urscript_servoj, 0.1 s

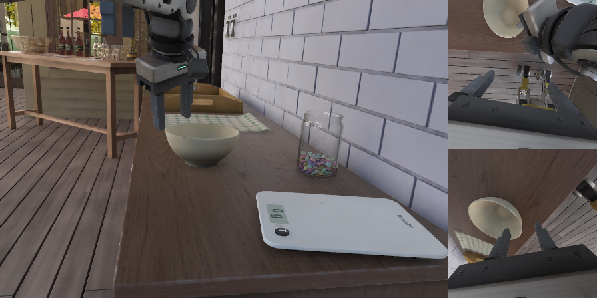R joints 97 -15 -94 58 -73 67 -67, 434 223 108, -2 39 -92, -69 -67 -27, 50. L joints -20 137 43 115 -45 83 -132, 344 211 253, 0 0 -100, 0 -100 0, 110. Torso joints 379. Camera 513 -442 232, 2 96 -26, 100 -1 6
servoj([1.6857, -0.2582, -1.6392, 1.0056, -1.2726, 1.1709, -1.1615]) # right
rq_move(138) # right
servoj([-0.3422, 2.3975, 0.7425, 2.0014, -0.7786, 1.4489, -2.3083]) # left
rq_move(0) # left
set_torso([0.379])

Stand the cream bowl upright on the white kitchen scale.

servoj([1.6766, -0.2661, -1.6473, 1.0030, -1.2829, 1.1496, -1.1415]) # right
servoj([-0.3416, 2.3964, 0.7423, 2.0019, -0.7786, 1.4490, -2.3083]) # left
